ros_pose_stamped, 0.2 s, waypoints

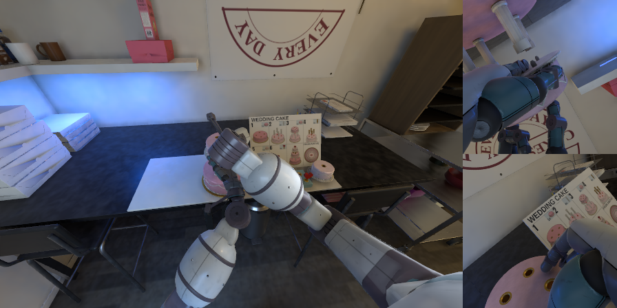R 720 -183 1122, 77 23 -60, 28 -96 -1, 50, tips 20 9 153, 22 105 155, 9 54 93. L 666 -156 1128, 51 -5 86, -83 23 51, 60, tips 89 -108 106, 47 -182 113, 8 -195 119. Base. Head -18 37. Camera 190 -28 1474, 75 -25 -61, -32 -95 0
right_pose: {position: {x: 0.7204, y: -0.1825, z: 1.1224}, orientation: {x: -0.886, y: -0.124, z: -0.442, w: 0.065}}
right_gripper: {position: 0.0505}
right_thumb: {thumb_x: 0.0199, thumb_y: 0.0089, thumb_z: 0.1529}
right_index: {index_x: 0.0219, index_y: 0.1054, index_z: 0.1547}
right_middle: {middle_x: 0.0089, middle_y: 0.0542, middle_z: 0.0927}
left_pose: {position: {x: 0.6661, y: -0.1563, z: 1.1284}, orientation: {x: 0.182, y: 0.193, z: 0.594, w: 0.760}}
left_gripper: {position: 0.0599}
left_thumb: {thumb_x: 0.0886, thumb_y: -0.1082, thumb_z: 0.1063}
left_index: {index_x: 0.0467, index_y: -0.1819, index_z: 0.1128}
left_middle: {middle_x: 0.0078, middle_y: -0.1950, middle_z: 0.1194}
base: {forward: 0.0000, left: 0.0000, turn_left: 0.000}
head: {pan: -0.321, tilt: 0.652}

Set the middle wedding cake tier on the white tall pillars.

right_pose: {position: {x: 0.7231, y: -0.1828, z: 1.1157}, orientation: {x: -0.896, y: -0.128, z: -0.421, w: 0.058}}
right_gripper: {position: 0.0496}
right_thumb: {thumb_x: 0.0169, thumb_y: 0.0099, thumb_z: 0.1529}
right_index: {index_x: 0.0215, index_y: 0.1049, index_z: 0.1547}
right_middle: {middle_x: 0.0089, middle_y: 0.0542, middle_z: 0.0928}
left_pose: {position: {x: 0.6694, y: -0.1558, z: 1.1293}, orientation: {x: 0.173, y: 0.207, z: 0.590, w: 0.761}}
left_gripper: {position: 0.0579}
left_thumb: {thumb_x: 0.0887, thumb_y: -0.1082, thumb_z: 0.1062}
left_index: {index_x: 0.0466, index_y: -0.1849, index_z: 0.1068}
left_middle: {middle_x: 0.0081, middle_y: -0.1910, middle_z: 0.1247}
base: {forward: 0.0001, left: -0.0001, turn_left: 0.000}
head: {pan: -0.320, tilt: 0.652}
